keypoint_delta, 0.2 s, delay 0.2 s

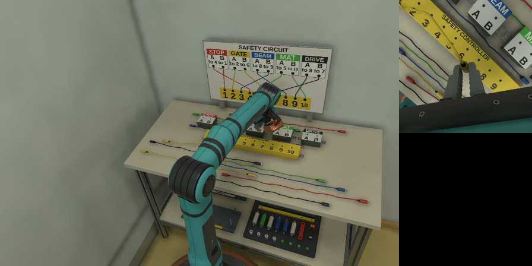R 144 981 1131, -16 95 26, 85 0 53, 13. Base. Camera 1150, -9 66 75, 99 14 0

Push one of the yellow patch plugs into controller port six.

R495574475497446607480446584 B500500500
